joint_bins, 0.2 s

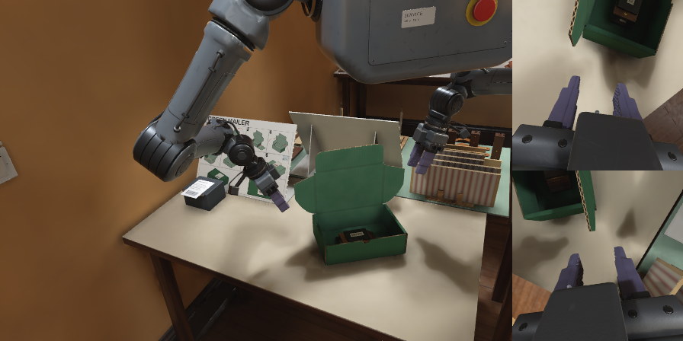R joints 1 40 -26 103 -75 -35 18, 307 -203 975, -3 34 -94, 100 0 -3, 43. L joints -14 42 -17 103 -66 -26 11, 262 229 950, -1 -45 -89, -99 -13 7, 46. Torso joints 692. Base. Camera -652 326 1565, 88 -4 -48, -10 -99 -11

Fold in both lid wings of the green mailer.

128 128 128 128 128 128 128 117 150 127 126 113 113 151 115 123 128 128 128 128
